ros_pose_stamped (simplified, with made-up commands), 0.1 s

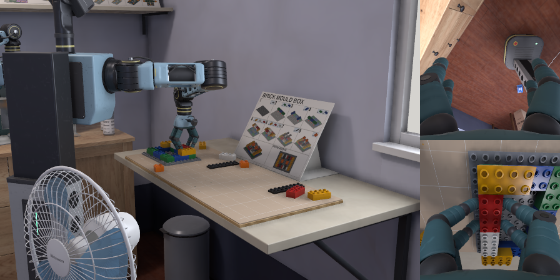R 419 -281 57, -1 1 -100, -79 61 1, 30, tips 19 -22 130, 19 24 130, -19 23 130, -19 -24 130. L 287 420 298, 0 0 -100, 0 -100 0, 112, tips 19 66 131, 19 -66 131, -19 -66 131, -19 66 131. Base. Camera -1367 -996 510, 92 31 -22, 32 -95 -1
right_pose: {position: {x: 0.4189, y: -0.2808, z: 0.0571}, orientation: {x: 0.441, y: -0.898, z: -0.005, w: 0.002}}
right_gripper: {position: 0.0304}
right_thumb: {thumb_x: 0.0186, thumb_y: -0.0224, thumb_z: 0.1302}
right_index: {index_x: 0.0186, index_y: 0.0242, index_z: 0.1304}
right_middle: {middle_x: -0.0186, middle_y: 0.0231, middle_z: 0.1305}
right_ring: {ring_x: -0.0186, ring_y: -0.0236, ring_z: 0.1303}
left_pose: {position: {x: 0.2872, y: 0.4195, z: 0.2980}, orientation: {x: -1.000, y: 0.000, z: 0.000, w: 0.000}}
left_gripper: {position: 0.1117}
left_thumb: {thumb_x: 0.0186, thumb_y: 0.0661, thumb_z: 0.1310}
left_index: {index_x: 0.0186, index_y: -0.0661, index_z: 0.1310}
left_middle: {middle_x: -0.0186, middle_y: -0.0661, middle_z: 0.1310}
left_ring: {ring_x: -0.0186, ring_y: 0.0661, ring_z: 0.1310}
base: {forward: 0.0000, left: 0.0000, turn_left: 0.000}

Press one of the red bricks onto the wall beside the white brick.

right_pose: {position: {x: 0.4254, y: -0.2808, z: 0.0766}, orientation: {x: 0.429, y: -0.903, z: -0.005, w: 0.003}}
right_gripper: {position: 0.0524}
right_thumb: {thumb_x: 0.0186, thumb_y: -0.0354, thumb_z: 0.1302}
right_index: {index_x: 0.0186, index_y: 0.0362, index_z: 0.1304}
right_middle: {middle_x: -0.0186, middle_y: 0.0361, middle_z: 0.1305}
right_ring: {ring_x: -0.0186, ring_y: -0.0355, ring_z: 0.1303}
left_pose: {position: {x: 0.2866, y: 0.4197, z: 0.2982}, orientation: {x: -1.000, y: 0.000, z: 0.000, w: 0.000}}
base: {forward: -0.0001, left: 0.0000, turn_left: 0.000}
